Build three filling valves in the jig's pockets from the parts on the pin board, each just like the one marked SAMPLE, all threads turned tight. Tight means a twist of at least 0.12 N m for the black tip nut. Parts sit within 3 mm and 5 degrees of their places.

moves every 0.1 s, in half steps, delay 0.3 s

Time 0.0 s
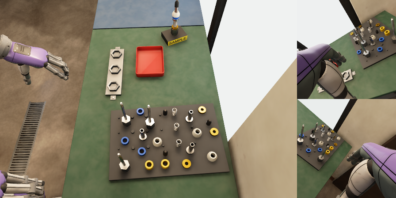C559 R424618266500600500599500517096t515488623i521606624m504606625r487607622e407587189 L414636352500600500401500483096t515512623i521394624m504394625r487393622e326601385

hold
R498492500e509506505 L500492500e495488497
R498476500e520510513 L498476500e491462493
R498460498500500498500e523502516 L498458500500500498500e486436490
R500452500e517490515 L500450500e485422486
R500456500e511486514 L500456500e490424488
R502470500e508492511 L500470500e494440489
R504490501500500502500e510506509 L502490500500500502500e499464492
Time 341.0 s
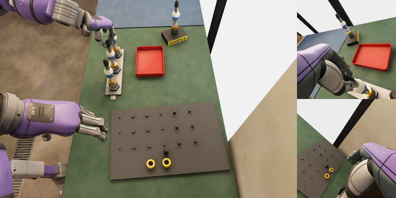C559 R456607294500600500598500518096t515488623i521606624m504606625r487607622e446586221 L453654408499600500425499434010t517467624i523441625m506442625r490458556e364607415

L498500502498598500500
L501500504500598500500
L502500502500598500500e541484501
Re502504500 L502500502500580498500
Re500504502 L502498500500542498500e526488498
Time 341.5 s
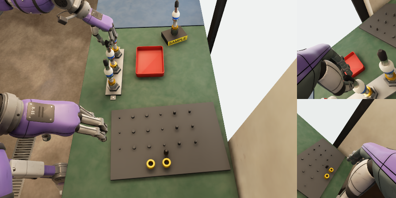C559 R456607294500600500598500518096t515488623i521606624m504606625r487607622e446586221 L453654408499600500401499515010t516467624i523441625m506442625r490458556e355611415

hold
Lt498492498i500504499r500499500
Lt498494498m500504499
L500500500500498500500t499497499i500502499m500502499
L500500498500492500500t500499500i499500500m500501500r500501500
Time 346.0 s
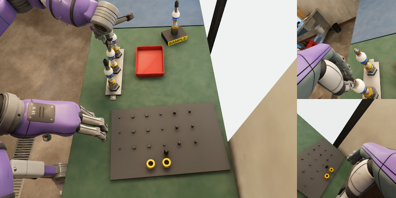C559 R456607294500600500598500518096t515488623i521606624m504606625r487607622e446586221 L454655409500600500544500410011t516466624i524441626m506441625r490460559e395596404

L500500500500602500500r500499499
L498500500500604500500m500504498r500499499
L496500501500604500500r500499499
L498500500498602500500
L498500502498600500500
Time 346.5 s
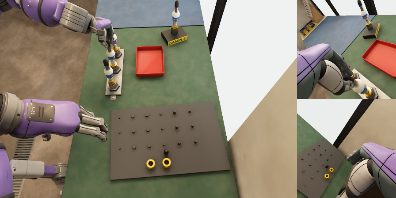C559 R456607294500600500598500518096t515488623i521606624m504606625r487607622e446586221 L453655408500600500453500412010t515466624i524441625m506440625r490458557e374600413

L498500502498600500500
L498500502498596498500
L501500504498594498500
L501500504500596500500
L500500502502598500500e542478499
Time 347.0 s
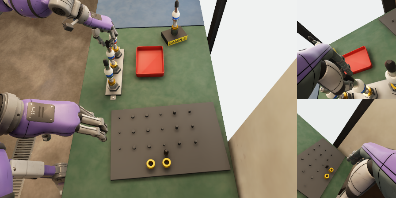C559 R456607294500600500598500518096t515488623i521606624m504606625r487607622e446586221 L453655408499600500402499482010t515466624i524441625m506440625r490457556e356610415

L500498500500578498500
L502498500500540498500
L500498498500512500500
hold
L500498500
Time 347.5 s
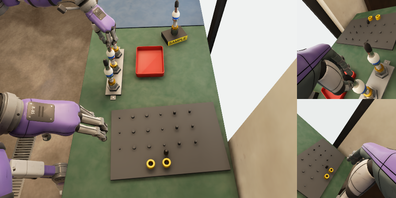C559 R457607295500600500598500518096t515488623i521606624m504606625r487607622e446586221 L453655409500600500417500556010t515466624i524441625m506440625r490457556e361607415

hold
L500498500500496500500t499496499i499503499m500502499
L500498500500490500500t500499500i500501500m500501500
L500500500500476500500t500501500i500499500m500499500
L500500500500454500500t500501500i500498500m500498500
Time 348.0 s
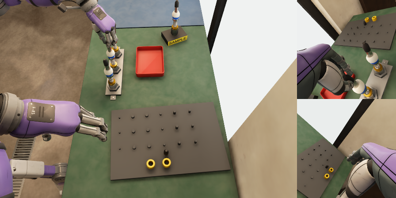C559 R456607294500600500598500518096t515488623i521606624m504606625r487607622e446586221 L453655409500600500418500557010t515466624i524441625m506440625r490457556e362607415

L498500498500432500500t500502500i500497500m500497500
L498500498500416500500t500503500i500497500m500497500
L500500498500408500500i500496500m500497500
L502500498500402500500i500498500
L502500500500400500500t500502500i500497500r500502504
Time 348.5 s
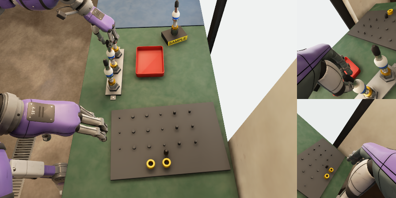C559 R456607294500600500598500518096t515488623i521606624m504606625r487607622e446586221 L453655409500600500402500522016t515468624i524438626m506437625r490457556e357609415

L502500500500394500500m500499500r500501505
Re500502500 L502500500500392500500r500501505e568468495
L504500499500392500500r500501506
L502498502502390500500r500501505
L502502502500388502500e601460473
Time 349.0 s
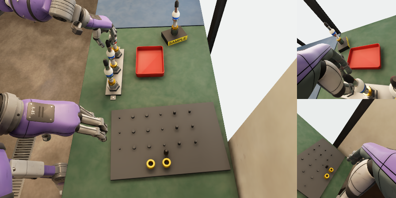C559 R456607294500600500598500518096t515488623i521606624m504606625r487607622e446586221 L453655408500600499422499437022t514471624i524434626m506434625r490459560e359608415

L500502502500388502500r500500502
L500498502500388502500e601470459
L500500500500388502500
L500502500500388502500e581480454
L500502500498398502500e566484458
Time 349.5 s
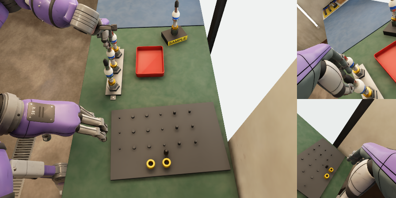C559 R456607294500600500598500518096t515488623i521606624m504606625r487607622e446586221 L454655409501600500509500400023t514472624i524434626m506434625r490460566e382599410

L502496500500434502500
hold
L500500500500496500500
hold
L500500500t501498500i500503500m500503500
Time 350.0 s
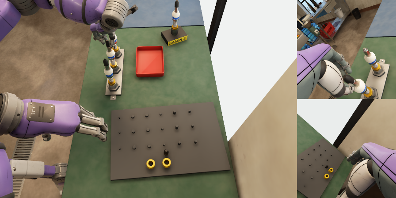C559 R456607294500600500598500518096t515488623i521606624m504606625r487607622e446586221 L454655409500600500578500437023t514472624i524434626m506434625r490460566e400595400

Lt501496500i500506500m500505500
Lm500505500
Lt500496500i499506500m500505500
Lt500497500i499506500m500505500
Lt500501500i500501500m500503500
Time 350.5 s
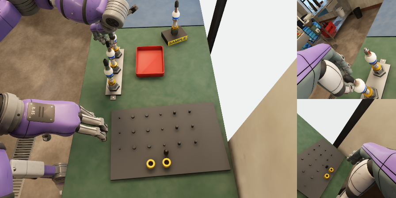C559 R456607294500600500598500518096t515488623i521606624m504606625r487607622e446586221 L454655408500600500578500437017t515469624i524438626m506438625r490460566e401596400

Lt500496499i500502499m500501499r500500499
Lt501491497i499504498m500502498r500500497
Lt501490497m500503498
L500500500500508500500t500493498r500500497
L500500500500522500500t500493498i499505498m500504498r500500497
L500500500500552500500
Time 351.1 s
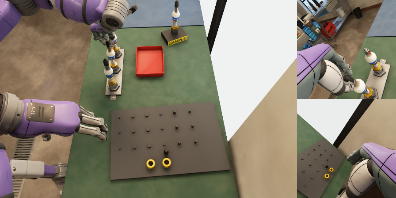C559 R456607294500600500598500518096t515488623i521606624m504606625r487607622e446586221 L454655409500600500578500437012t515467624i524441626m506440625r490460565e401596400

L500500500500582500500r500500497e452492526
L498500498500600500500t500492498
L498500498500602500500t500490498i499506499m500505499r500499497e425500535
L498500498500602500500t500489497i499506498r500499497
L500500498500604500500m499505498
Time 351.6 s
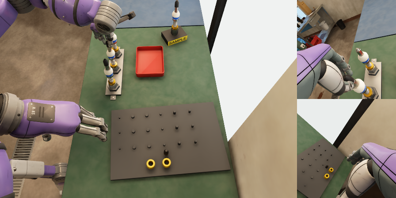C559 R456607294500600500598500518096t515488623i521606624m504606625r487607622e446586221 L454655409500600500551500414011t515467624i524441625m506441625r490459560e395595404

L498500500498602500500r500499498
L498500500498602500500
L498500500500602498500
L498500500500604498500
L498500502500602500500
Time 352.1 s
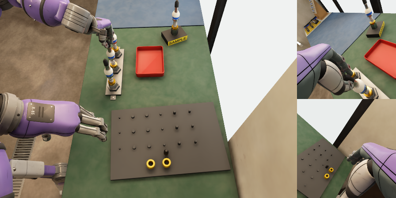C559 R456607294500600500598500518096t515488623i521606624m504606625r487607622e446586221 L453655408499600500460500408010t515466624i524442625m506441625r490458556e373600413

L498500502500598500500
L498500502498598500500
L499500504498596500500
L501500504500596500500
L500500502500596500500
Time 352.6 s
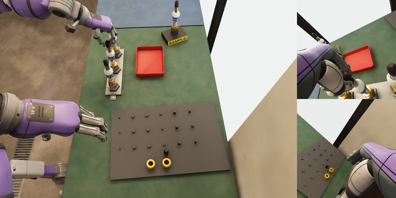C559 R456607294500600500598500518096t515488623i521606624m504606625r487607622e446586221 L453655408499600501403500476010t515466624i524442625m506441625r490458556e355610415

L502500500500574498500
L502500498500538498500
hold
hold
L500500500500498500500t500491497r500499500
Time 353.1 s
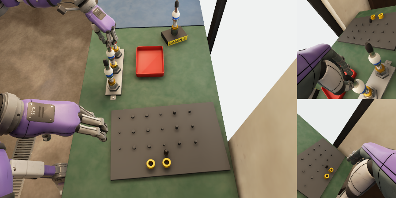C559 R457607294500600500598500518096t515488623i521606624m504606625r487607622e446586221 L453655409500600500417500556010t515466624i524442625m506441625r490458556e362608415

L500500500500494500500t500496499i499503499m500502499
L500500500500486500500t500501500i500499500m500499500r500501500
L498500500500464500500r500501500
L498500500500442500500t500501500i500498500m500498500
L498500498500424500500t500502500i500498500m500498500
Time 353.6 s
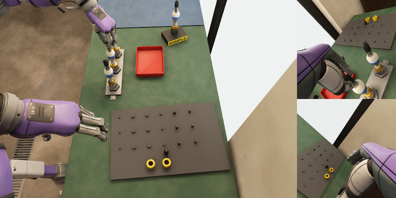C559 R456607294500600500598500518096t515488623i521606624m504606625r487607622e446586221 L453655409500600500417500556010t515467624i524442625m506441625r490457556e362608415

L500500498500412500500t500503500i500496500m500497500
L502498498500404500500t500504500i500495500m500495500r500501504
L502500500500402500500r500501505
L502500500500398498500m501498500r500500507e535480502
L504500499500392498500r500501506
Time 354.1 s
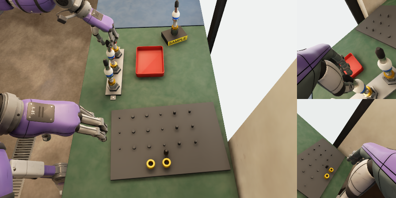C559 R456607294500600500598500518096t515488623i521606624m504606625r487607622e446586221 L453655408500600500400500505017t515469624i524438625m506437625r490458556e355611415

Re498498498 L504498499500390500500r500501505e578460493
Re502506502 L502502500500390502500
L502498502500390500500
L502500502500390500500
L500502502500390502500
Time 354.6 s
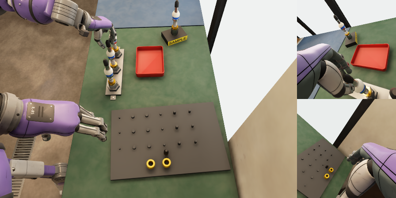C559 R456607295500600500598500518096t515488623i521606624m504606625r487607622e446586221 L453655408500600499436499423023t515472624i524434625m506434625r490460565e365605415

L500500500500390502500e591482460
L500500500498390502500e584482457
L502500500498392502500e576482455
L502500500500414502500e554484462
L500498500502458500500
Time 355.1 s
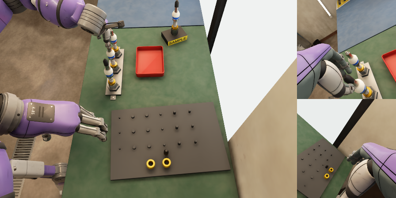C559 R456607294500600500598500518096t515488623i521606624m504606625r487607622e446586221 L453655408501600500530500405023t515472624i524434625m507434625r490460566e390598407

hold
L500500500500500500500
hold
hold
Lt500496500i500505500m500505500
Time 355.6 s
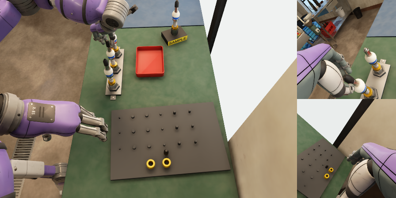C559 R456607294500600500598500518096t515488623i521606624m504606625r487607622e446586221 L454655408500600500578500437023t515472624i524434625m507434625r490460566e401595400

hold
Lt500496500i500505500m500505500
Lt500496500i500505500m500505500
Li500505500m500505500
Lt500501500i499501500m500501500
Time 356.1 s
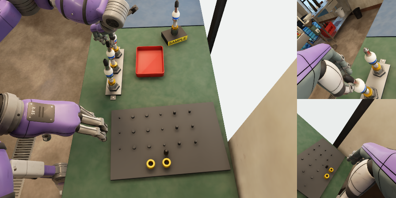C559 R456607294500600500598500518096t515488623i521606624m504606625r487607622e446586221 L454655408500600500578500437017t515469624i524438625m507437625r490460566e401596400

Lt500495499i499502499m500502499
Lt501490497i499503498m499503497r500500497
Lt501488496i499505498m499505497
Lr500500497
L500500500500504500500t501490497i499507498m500506498r500500497
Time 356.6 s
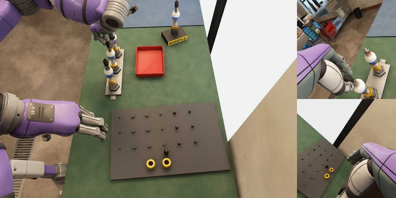C559 R456607294500600500598500518096t515488623i521606624m504606625r487607622e446586221 L454655408500600500578500437012t515468624i524441626m507440626r490460566e401596400

L500498500500512500500
L500498500500534500500r500500497
L500500500500568500500r500500497e459488521
L498500498500594500500
L498500498500602500500r500499498
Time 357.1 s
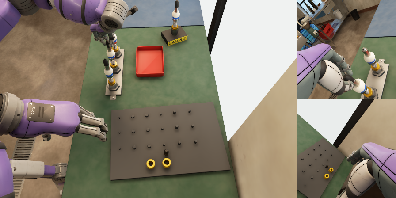C559 R456607294500600500598500518096t515488623i521606624m504606625r487607622e446586221 L454655408500600500574500432010t515466624i524441625m506441625r490460561e400595400

L500500500500604500500e417508538
L500500498498602500500
L498500498500602500500t500489497r500499499
L498500500500604500500
L498500500500604500500e411556523
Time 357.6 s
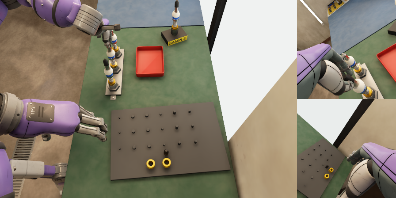C559 R456607295500600500598500518096t515488623i521606624m504606625r487607622e446586221 L454655408500600500497500400010t515466624i524442625m506441625r490459557e385595408

L498500500500604500500r499499499
L498500502500600500500
L498500502498600500500
L498500502498596500500
L498500502500598498500
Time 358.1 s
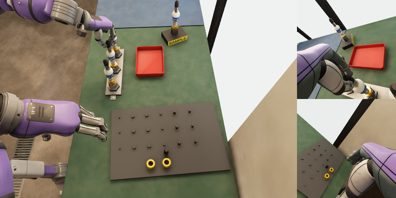C559 R456607295500600500598500518096t515488623i521606624m504606625r487607622e446586221 L453655408499600500417500444010t515466624i524442625m506441625r490457556e362606415

L500500502500596498500
L500500502500598500500
L502500502500590500500
L502500500500558498500
hold
